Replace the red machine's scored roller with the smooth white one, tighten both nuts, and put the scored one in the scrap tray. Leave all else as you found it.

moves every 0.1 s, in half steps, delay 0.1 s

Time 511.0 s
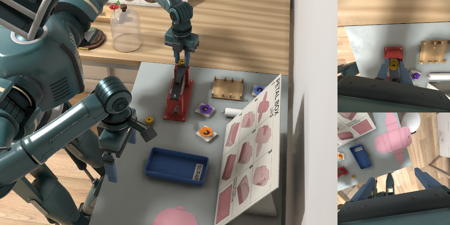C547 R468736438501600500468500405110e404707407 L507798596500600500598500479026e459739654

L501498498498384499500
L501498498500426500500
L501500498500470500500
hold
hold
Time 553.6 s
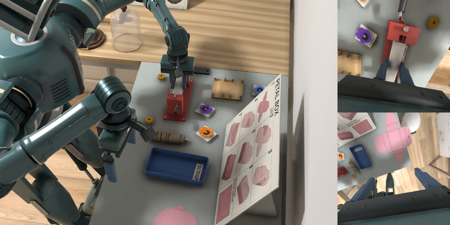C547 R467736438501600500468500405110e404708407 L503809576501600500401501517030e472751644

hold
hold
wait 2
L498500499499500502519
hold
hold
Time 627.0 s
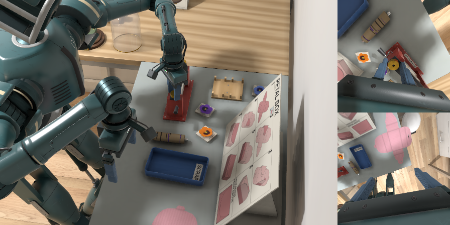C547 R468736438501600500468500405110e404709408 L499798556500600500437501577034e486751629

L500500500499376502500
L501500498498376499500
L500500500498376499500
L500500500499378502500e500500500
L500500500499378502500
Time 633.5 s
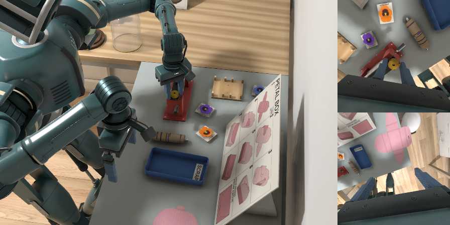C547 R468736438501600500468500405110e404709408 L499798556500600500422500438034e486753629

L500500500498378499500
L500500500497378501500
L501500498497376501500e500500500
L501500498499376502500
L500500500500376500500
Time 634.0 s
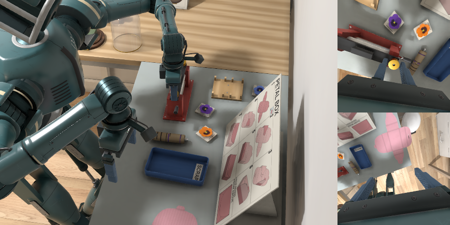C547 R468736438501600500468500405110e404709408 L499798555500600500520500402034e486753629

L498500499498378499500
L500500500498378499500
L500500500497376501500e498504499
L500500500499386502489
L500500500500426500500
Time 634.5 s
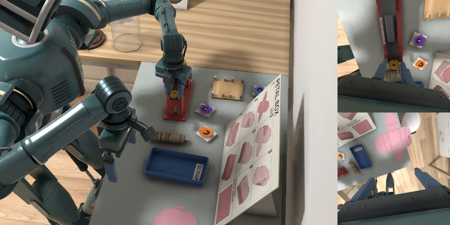C547 R468736438501600500468500405110e404708408 L499798555500600500596500471032e485755628

L500502500500478500500
L497500501500542500500
L497500501500592500500
L499500502500616500500e500488504
L500502500503620499500
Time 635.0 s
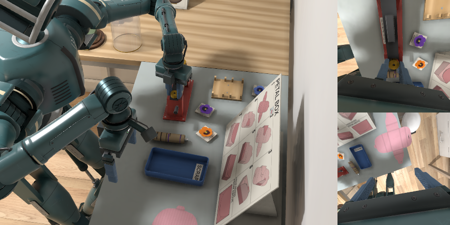C547 R468736438501600500468500405110e404709408 L499798555500600499577500436026e485754629

L500502500503620499500
L500502500501622498500
L500502500500622500500
L500502500502620501500
L500502500503622499500
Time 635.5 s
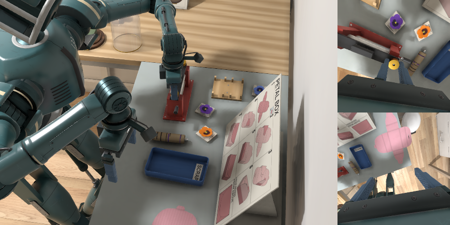C547 R468736438501600500468500405110e404709408 L499798556500600499480499402026e486753629

L500502500503620499500e502490501
L500502500501622498500
L500502500502620501500
L498502499502620501500
L498502499503622499500
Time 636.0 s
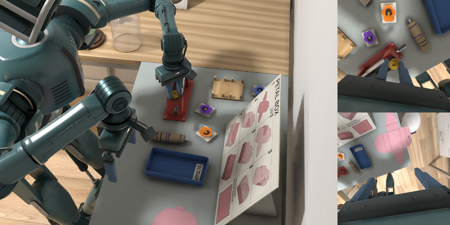C547 R468736438501600500468500405110e404709408 L499798556500600500405500470026e486752629

L498502499501622498500
L498502499501614498500
L498500499500574500500
hold
hold
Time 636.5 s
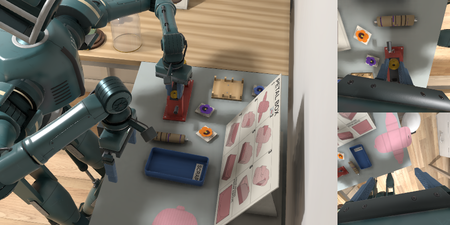C547 R468736438501600500468500405110e404709408 L499799556500600499410500544026e486752629

L498500499500500500500
L498500499500500500490
hold
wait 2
L498500499500502500500
L498500499502522501500
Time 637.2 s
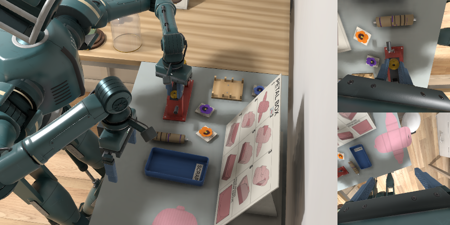C547 R468736438501600500468500405110e404709408 L499799556500600499410500544026e486752629

L498500499502544501500
L498500499500556500500e500494500
L498500499500558500500
L498500499500558500500
L498500499500558500500
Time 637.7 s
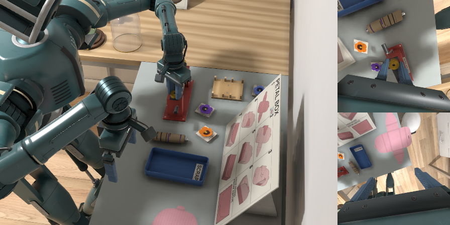C547 R468736438501600500468500405110e404708408 L499799556500600499436500577026e486751629

L496500499502558501500
L496500499503560499500
L496500499501560498500
L498500499500558500500
L497500501502558501500
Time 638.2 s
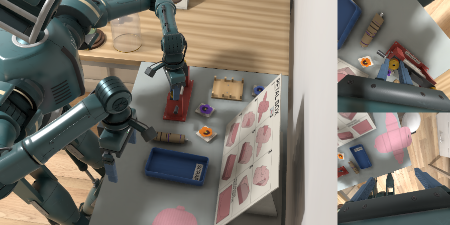C547 R468736438501600500468500405110e404709407 L499799556501600500482501598026e486751629

L497500501502560501500
L497500501502560501500e501492503
L497500501502558501500
L500500500500500500500
hold
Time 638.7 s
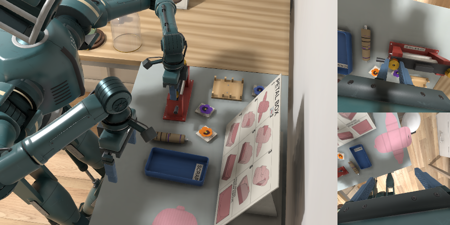C547 R468736438501600500468500405110e404709408 L499799555500600500528500596026e486750629

hold
hold
hold
L500500500500498500514
hold
hold
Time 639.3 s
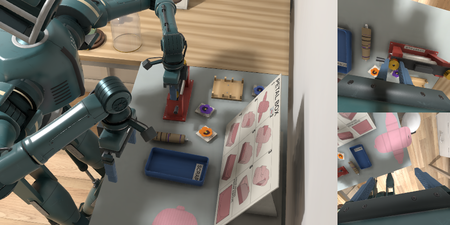C547 R468736438501600500468500405110e404709408 L499799555500600500518500598034e486750629

hold
hold
L500496500
L500492500
L500484500
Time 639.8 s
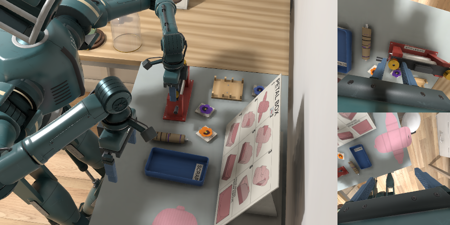C547 R468736438501600500468500405110e404709408 L499798555500600500518500598040e486750629

L500478500500500500514
L500464500
L501444498
L500418494
L498392484502498501500
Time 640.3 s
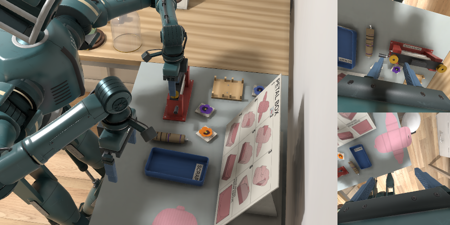C547 R468736438501600500468500405110e404709408 L499786555500600499518501598054e487745628

Re500498500 L493388469e526430461
L489402451500498500500e525416452
L484450436e525440441
L478508423500498500500
L480562426
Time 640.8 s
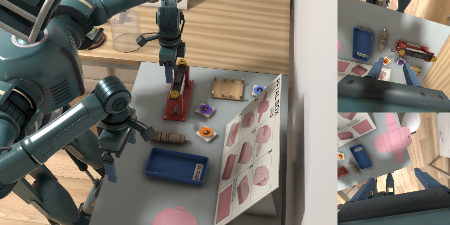C547 R468736438501600500468500405110e404709408 L496768541500600500517500599054e495732614

L484596436
L487618452
L490628464e508558475
L492626476e502558484
L495620485e497564490
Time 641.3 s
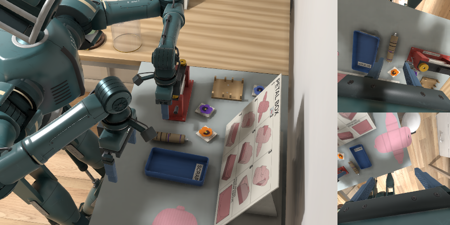C547 R468736438501600500468500405110e404708408 L493797529500600501516499599054e498745604

L497600492e494560498
L499568497
L501538498498500499500
hold
hold
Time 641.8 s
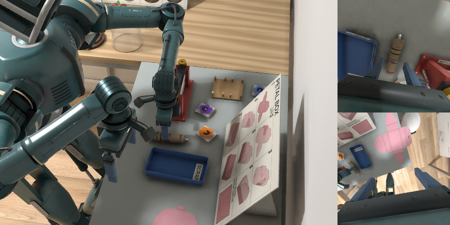C547 R468736438501600500468500405110e404709408 L493813528500600500516500599054e497754603

hold
L497510501
L496524500
L496534500
L498534499
L500528500
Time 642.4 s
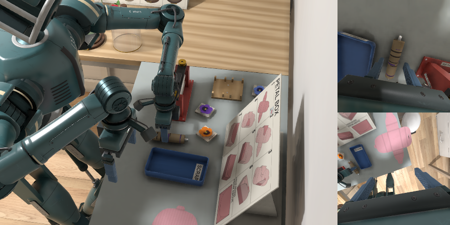C547 R468736438501600500468500405110e404709408 L492818528500600500515500599054e497757603

L500522500
hold
hold
hold
L500500500500500500468
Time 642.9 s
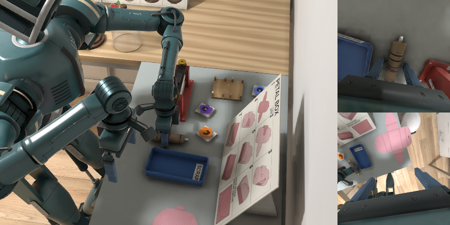C547 R468736438501600500468500405110e404709408 L492822528500600500516500599054e496758602

hold
hold
hold
hold
hold
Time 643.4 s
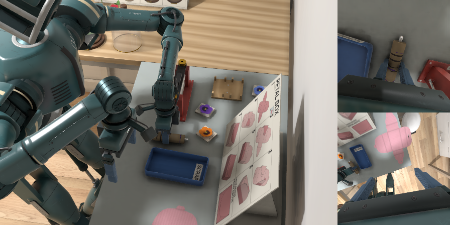C547 R468736438501600500468500405110e404709408 L492822528500600500516500599029e496758602

hold
L500496500
L500490500
L500482500
L501476498
L505462487
L510450469500502500500
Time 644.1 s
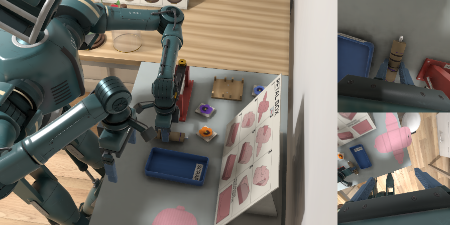C547 R468736438501600500468500405110e404709408 L492818528500600500516500599029e497756602

L521450431500506500500
L527462397502508501500
L531480381500510500500
L530496389501508498500
L522506416499506497500
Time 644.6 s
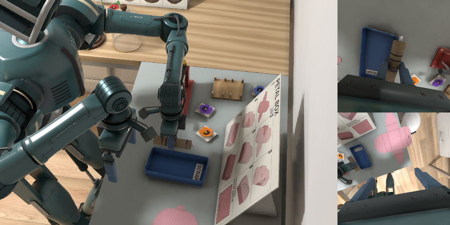C547 R468736438501600500468500405110e404709408 L498809506499600500522500598029e499753578

L515510446499506497500
L507510477
L502506494
hold
hold
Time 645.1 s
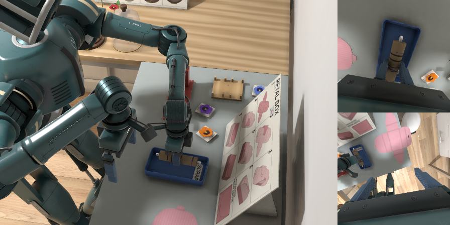C547 R468736438501600500468500405110e404709408 L501811496500600500525500597029e498754571

L495508502
L492520505e500502504
L492534505
L497540501
L498538499499500502500
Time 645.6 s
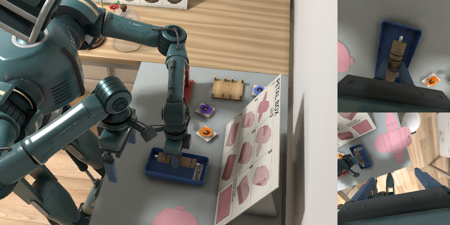C547 R468736438501600500468500405110e404709408 L499816497500600500524500597029e498756572

L500526500
L500514500
L500506500500500500514
L500502500500500500513
hold
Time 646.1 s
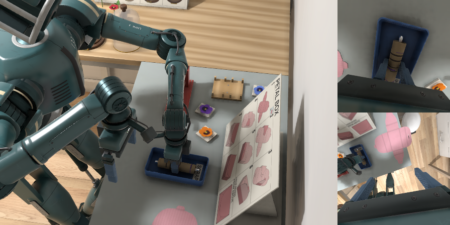C547 R468736438501600500468500405110e404709408 L499821497499600500524500597040e497758572

hold
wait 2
L500490500
L500476500
L497456501
L493438502501498498538
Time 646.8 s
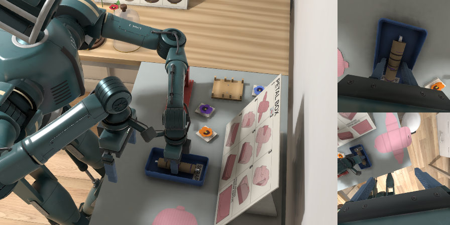C547 R468736438501600500468500405110e404709408 L499818497499600500524500597042e498756572

L485420505
L477408508500500500500
L470408512
L467418513e506454507
L470436510e504464506
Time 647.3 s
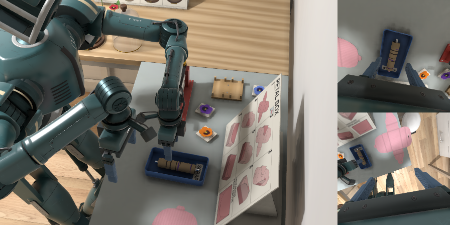C547 R468736438501600500468500405110e404709408 L494797499500600499524500597075e500746574

L477458508
L488478504
hold
L500500500
hold
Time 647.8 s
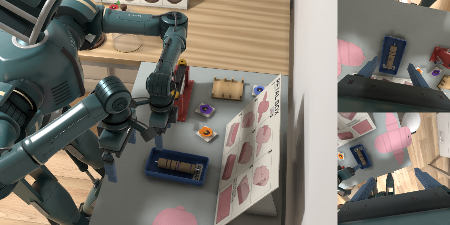C547 R468736438501600500468500405110e404709408 L490789500500600500524500597080e500743574

hold
hold
hold
hold
hold
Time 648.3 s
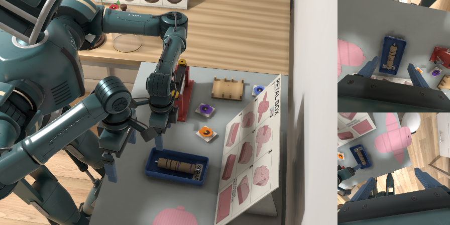C547 R468736438501600500468500405110e404709408 L490789500500600500524500597080e500743574

hold
hold
hold
hold
hold
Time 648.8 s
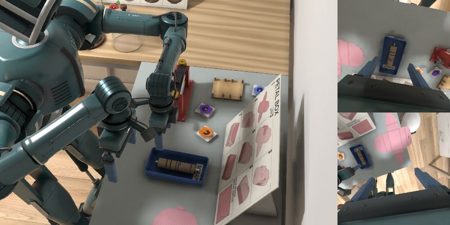C547 R468736438501600500468500405110e404709408 L490789500500600500524500597080e500743574

done
